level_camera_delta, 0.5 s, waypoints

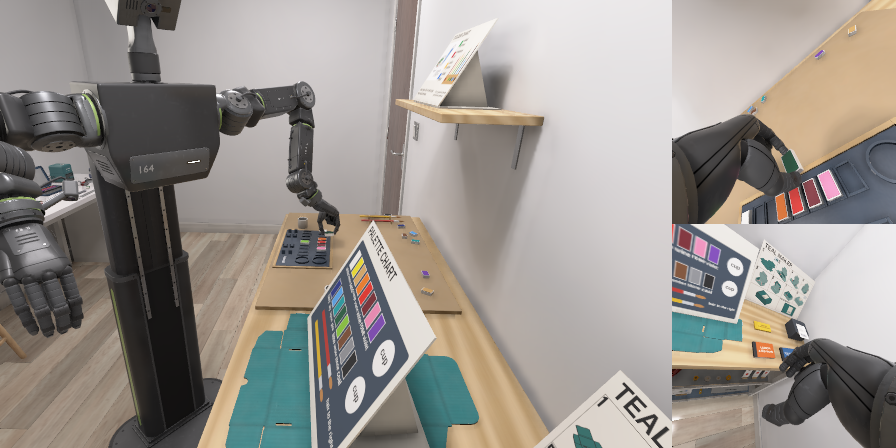R -342 285 406, 0 100 0, 78 0 -63, 47, tips 13 9 104, 18 69 105, 3 69 105, -11 69 102, -23 71 92. L -10 481 1185, 1 100 0, -99 1 -16, 15, tips 13 -20 104, 13 -57 105, 6 -37 53, -8 -35 48, -18 -35 44. Base. Camera 563, 1 36 93, 100 -3 0

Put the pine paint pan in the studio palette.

R500500499500500500499t500500500m500500500r500501500l500500500 L416532560500518501485t501487497i502513497m500500500r500500499l500500499 B500500499
